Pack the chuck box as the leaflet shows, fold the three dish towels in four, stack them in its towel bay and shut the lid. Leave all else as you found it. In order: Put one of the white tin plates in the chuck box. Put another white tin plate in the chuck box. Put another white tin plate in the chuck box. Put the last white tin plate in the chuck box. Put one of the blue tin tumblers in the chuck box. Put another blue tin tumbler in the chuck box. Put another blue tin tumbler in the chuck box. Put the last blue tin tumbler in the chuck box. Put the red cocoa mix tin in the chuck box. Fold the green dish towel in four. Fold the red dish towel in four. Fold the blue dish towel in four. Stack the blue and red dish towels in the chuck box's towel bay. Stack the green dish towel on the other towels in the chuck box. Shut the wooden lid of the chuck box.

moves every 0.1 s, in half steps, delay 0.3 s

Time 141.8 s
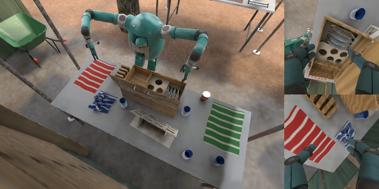C560 R380764504517592465530461413083t500449646i512549647m488549647e364716600 L577750435483598503487501401086t500552646i512449647m488449646e615707501

L500500500500502500500
hold
hold
hold
hold
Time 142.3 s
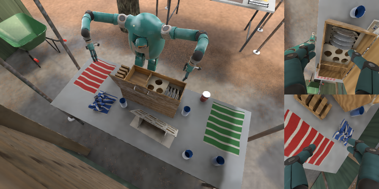C560 R381765501518591462522458412083t500449646i512549647m488549647e364718598 L580748436484598507473503404086t500552646i512449647m488449646e614708499

R500498500
hold
L498502498
hold
L500500500
hold
R500514500 L498512498502500498500
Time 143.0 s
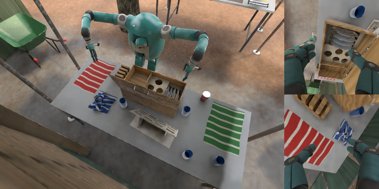C560 R381764501518591462522458412083t500449646i512549647m488549647e364718598 L580748435484598507474503404086t500552646i512449647m488449646e614708499

R498538498504500499500e490536490 L497534493505500497500e496520487
R499558496e482562485 L497552493505500497500e498536487
R500564498504500499500e481570491 L498560498e501542494
R500540500e487558502 L502542502e502528511
R501530504496500501500e491550505 L505532507e497512516
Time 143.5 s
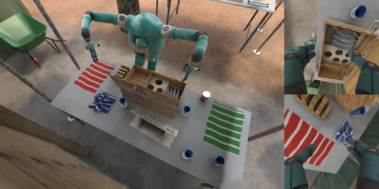C560 R381768501518591462522459412083t500449646i512550647m488550647e363720597 L579751435485598509474505404086t500552646i512449647m488449646e613709498

R501520504496500501500e495542505 L503522505495500503500e493502519
R500506502496500501500e495534503 L499510504e487494518
R500494500e498520502 L500494502498500502500e489486514
Re500504502
hold
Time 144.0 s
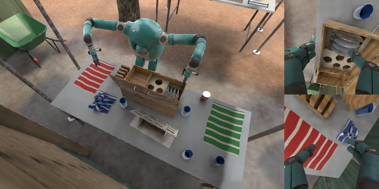C560 R381781501518591463522459411083t500449646i512550647m488550647e360736596 L580764435485599509474505404086t500552646i512449647m488449646e613716499

hold
hold
R500502500 B502502500
B506508500
B512517500
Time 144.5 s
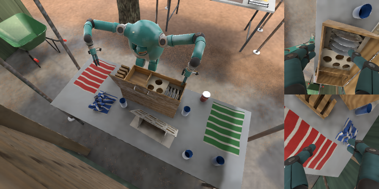C560 R381780501518590461522458412083t500449646i512550647m488550647e359738597 L580763435485598508474504404086t500552646i512449647m488449646e611714501

B518524500
B522528499
B523529499
B521527500
B516521500
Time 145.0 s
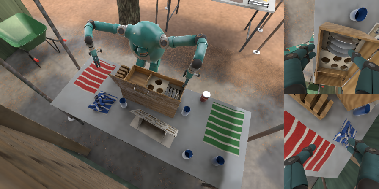C560 R385780495518590461522458412083t500449646i512550647m488550647e363739590 L583763429485599508474503404086t500552646i512449647m488449646e615714494

B510514500
hold
hold
hold
hold
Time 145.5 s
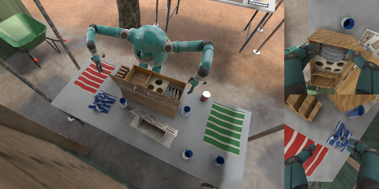C560 R392780479518591462522458412083t500449646i512550647m488550647e371739576 L591764413484598508474504404086t500552646i512449647m488449646e622714480

hold
hold
hold
hold
hold
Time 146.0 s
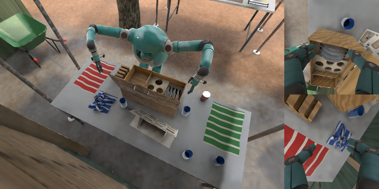C560 R392780480518591462522458412083t500449646i512550647m488550647e370739576 L591763414485598508474504404086t500552646i512449647m488449646e622714480

R501502496500502498500
R504508476504508489500
R510516457508514477500
R512520445511518472500
R512520445511518472500
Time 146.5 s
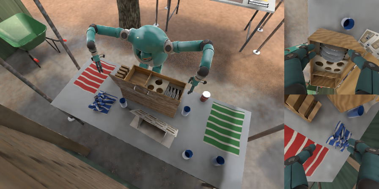C560 R392780480518590461521458412083t500449646i512550647m488550647e370739575 L591763414485598508474504404086t500552646i512449647m488449646e622714480

R513520448511518473500
R513520448511518473500
R511520447511520473500
R512520445511520473500
R514522446511518473500
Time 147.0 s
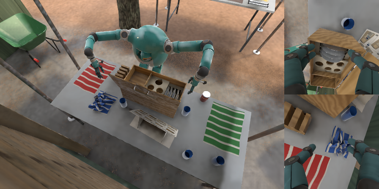C560 R396785467534588466498465406083t500449646i512550647m488550647e369752559 L591763414485598508474504404086t500552646i512449647m488449646e622714480

R514522446509518473500
R518526444509518473500
R523528441510518475500
R530532442510514479500
R536534443507510483500
